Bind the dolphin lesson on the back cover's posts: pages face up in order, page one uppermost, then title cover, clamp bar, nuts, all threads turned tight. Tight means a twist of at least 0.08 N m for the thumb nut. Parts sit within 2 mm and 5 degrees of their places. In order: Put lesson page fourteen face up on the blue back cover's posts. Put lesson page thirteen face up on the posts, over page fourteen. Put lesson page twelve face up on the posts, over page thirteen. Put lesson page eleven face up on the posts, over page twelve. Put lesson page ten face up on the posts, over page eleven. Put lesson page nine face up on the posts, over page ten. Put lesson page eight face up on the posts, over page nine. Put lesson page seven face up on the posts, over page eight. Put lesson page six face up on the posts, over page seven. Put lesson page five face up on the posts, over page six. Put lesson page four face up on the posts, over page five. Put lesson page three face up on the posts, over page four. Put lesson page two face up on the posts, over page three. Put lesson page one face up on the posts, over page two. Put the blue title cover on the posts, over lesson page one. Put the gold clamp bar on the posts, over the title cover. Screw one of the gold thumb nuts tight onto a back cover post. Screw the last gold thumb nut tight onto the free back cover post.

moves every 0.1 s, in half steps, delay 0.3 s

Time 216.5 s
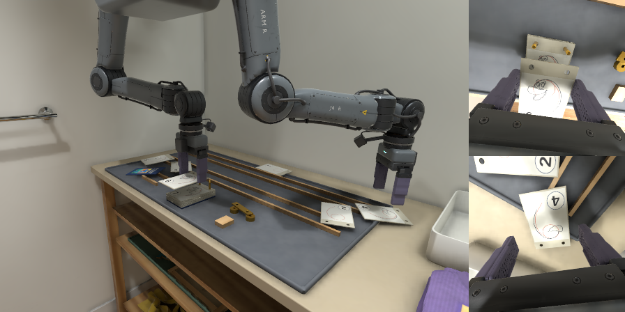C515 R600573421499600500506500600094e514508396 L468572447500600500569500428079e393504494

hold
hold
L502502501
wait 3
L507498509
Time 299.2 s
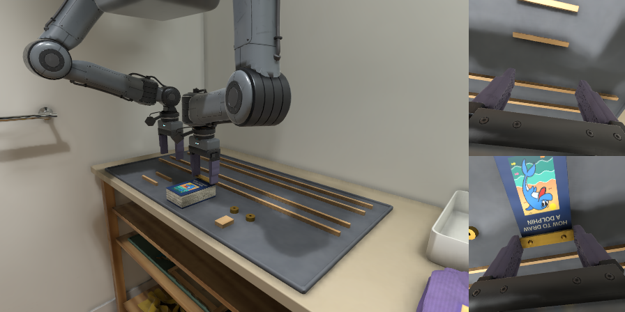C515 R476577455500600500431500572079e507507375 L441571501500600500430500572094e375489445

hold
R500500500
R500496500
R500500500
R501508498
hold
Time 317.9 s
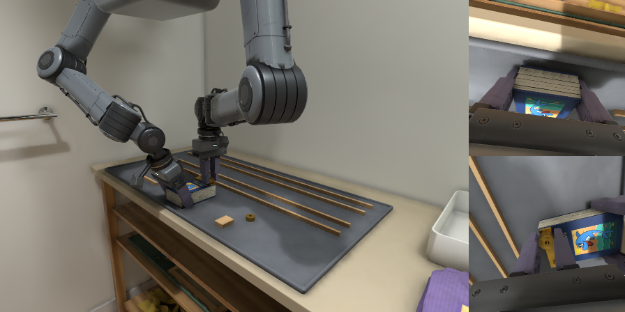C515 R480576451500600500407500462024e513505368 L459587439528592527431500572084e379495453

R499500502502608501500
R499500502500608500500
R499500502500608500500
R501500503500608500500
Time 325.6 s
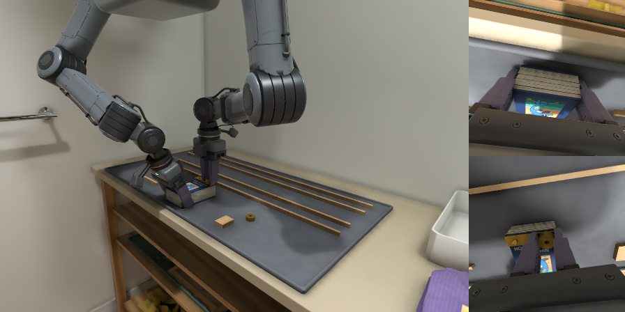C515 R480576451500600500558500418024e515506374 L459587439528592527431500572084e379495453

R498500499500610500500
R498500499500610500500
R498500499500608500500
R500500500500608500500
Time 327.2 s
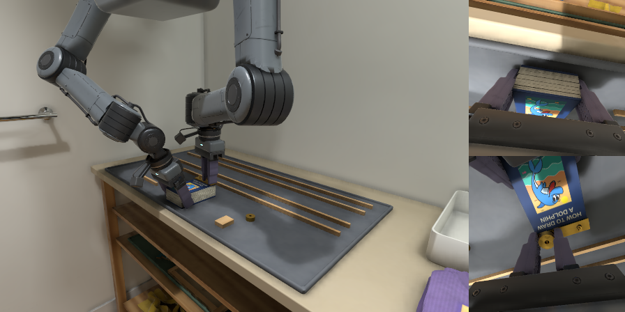C515 R480576451500600500462500592024e507506371 L459587439528592527431500572084e379495453

R500500500498608499500e473500515
R500500500500608500500e486500508
R500500500500608500500e497500503
R500500500500606500500e501500503
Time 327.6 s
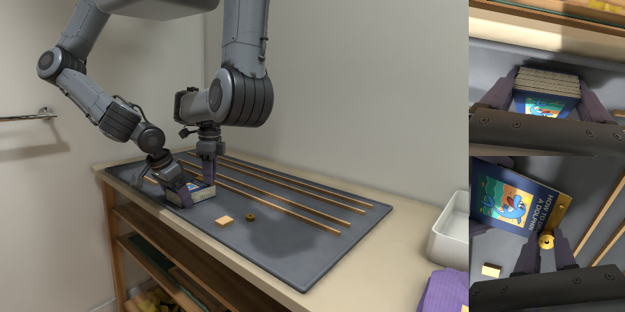C515 R480576451500600500543500590024e499507374 L459587439528592527431500572084e379495453

R500500500500606500500e499500502
R500500500500600500500e501500503
R498500499500562500500
R498500499500522500500
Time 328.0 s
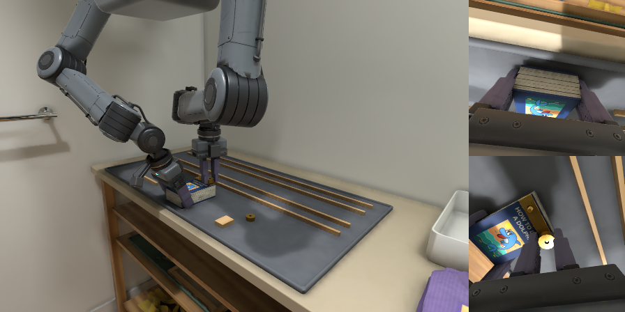C515 R480576451500600500596500529024e498507374 L459587439528592527431500572084e379495453

hold
hold
R498500499500498500510
R498500499500498500509
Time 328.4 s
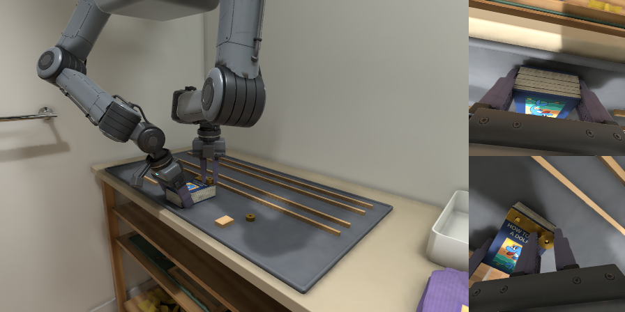C515 R480576451500600500600500501024e497507374 L459587439528592527431500572084e379495453

hold
hold
hold
hold
R502500501500476500500
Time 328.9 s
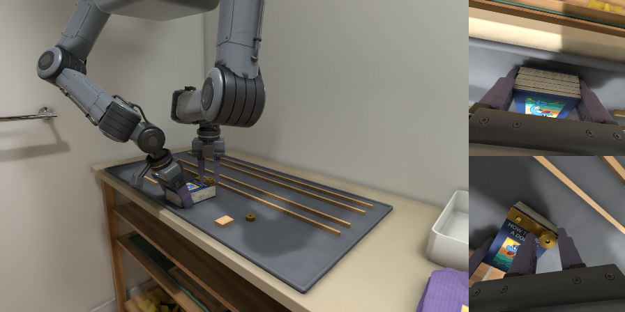C515 R480576451500600500600500502033e497507374 L459587439528592527431500572084e379495453

R502500501500430500500
R502500501500400500500
R500500500500394500500
R500498500500394500500
R500500500500392500500
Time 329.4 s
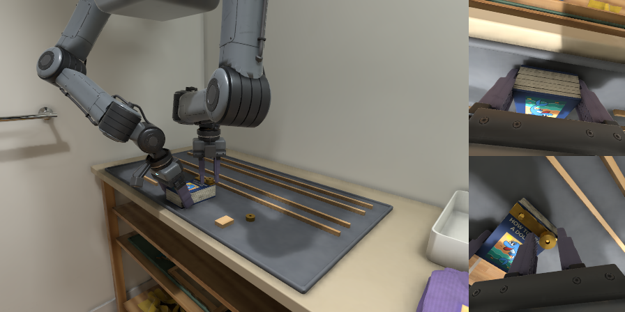C515 R480576451500600500593500536033e503507373 L459587439528592527431500572084e379495453

R500500500499392502500
R498500499499394502500
R498500499500394500500
R502500501500392500500
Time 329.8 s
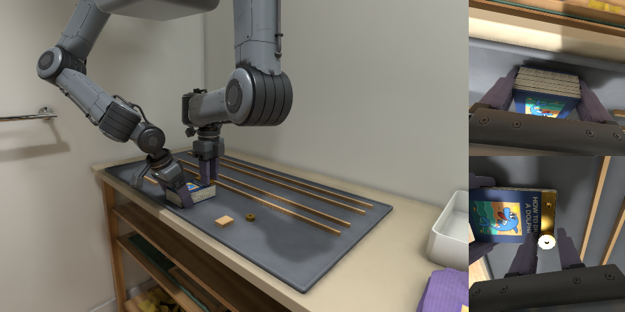C515 R480576451501600500535500594033e509506370 L459587439528592527431500572084e379495453

R500498500499392502500
R498500499499394502500
R500500500500394500500
R502500501500392500500
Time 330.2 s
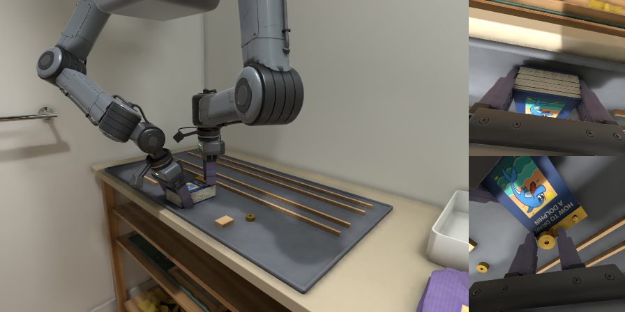C515 R480576451500600500445500583033e512505369 L459587439528592527431500572084e379495453

R500500500499392502500
R498500499499394502500
R498500499500394500500
R502500501500392500500
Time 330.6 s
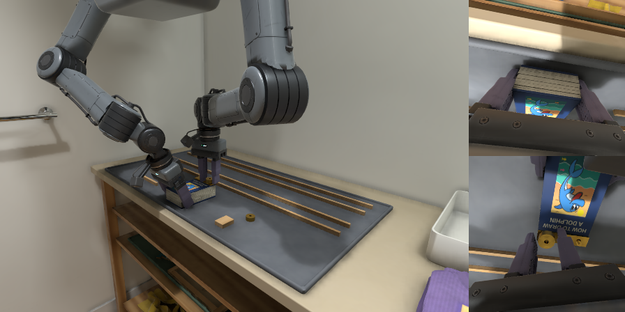C515 R480576451500600500401500515033e513505368 L459587439528592527431500572084e379495453

R502500501500392500500e503504520
R500500500500392500500
R502500501500392500500
R498500499497394501500
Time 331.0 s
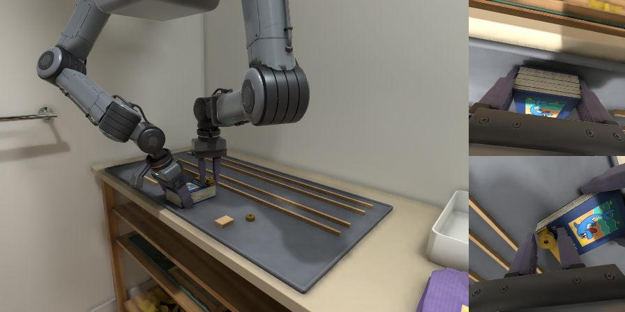C515 R480576451500600501423500437033e515505371 L459587439528592527431500572084e379495453

R497500501498394499500
R498500499500392500500
R502500501500392500500
R500500500500394500500e511500526
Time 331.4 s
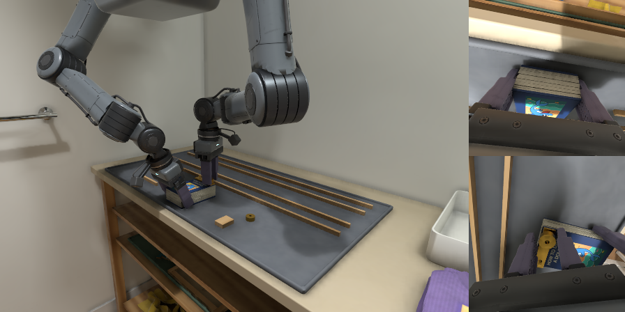C515 R480576451500600500485500401033e516506377 L459587439528592527431500572084e379495453

R500502500497394501500e499500508
R499502497497392501500e495500502
R500500500500392500500e500500500
R500500500500392500500e500502500
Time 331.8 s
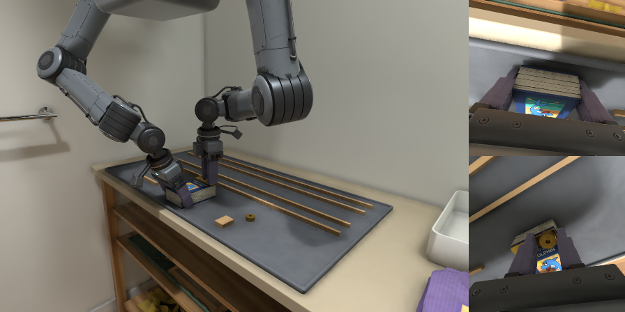C515 R480576451500600500571500430033e519507383 L459587439528592527431500572084e379495453

R500500500500418500484e500500500
R500500500500462500500
hold
hold
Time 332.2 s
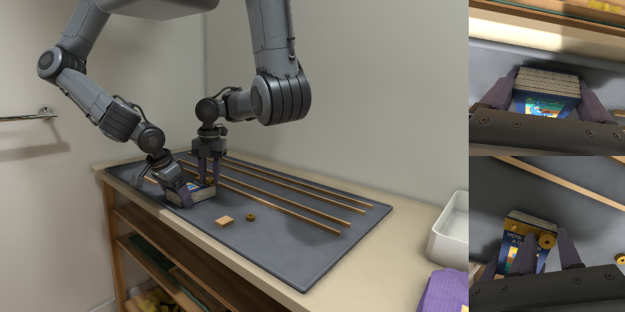C515 R480576451500600500600500492033e519507383 L459587439528592527431500572084e379495453

hold
hold
R500500500500500500492
hold
hold
